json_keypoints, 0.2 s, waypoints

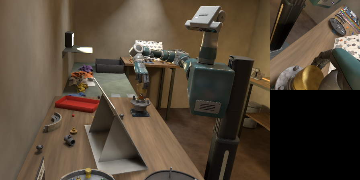R 358 -261 183, 0 0 -100, -51 86 1, 52, tips 16 12 125, 25 79 125, 7 79 125, -10 43 56, -22 42 51. Base. Camera 212 1047 555, 14 -95 -29, -98 -17 8
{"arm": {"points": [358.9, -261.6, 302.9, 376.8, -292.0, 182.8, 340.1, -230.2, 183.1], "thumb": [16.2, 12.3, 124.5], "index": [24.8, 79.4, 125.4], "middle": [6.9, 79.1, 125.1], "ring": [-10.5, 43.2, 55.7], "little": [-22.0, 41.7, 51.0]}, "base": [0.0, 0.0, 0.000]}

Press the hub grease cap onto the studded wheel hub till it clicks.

{"arm": {"points": [359.9, -258.6, 297.4, 374.0, -282.6, 177.3, 345.0, -233.8, 177.6], "thumb": [20.2, 55.4, 111.4], "index": [21.9, 55.6, 120.4], "middle": [5.8, 57.8, 118.2], "ring": [-10.2, 43.0, 55.6], "little": [-21.5, 41.6, 51.2]}, "base": [0.1, 0.0, 0.000]}
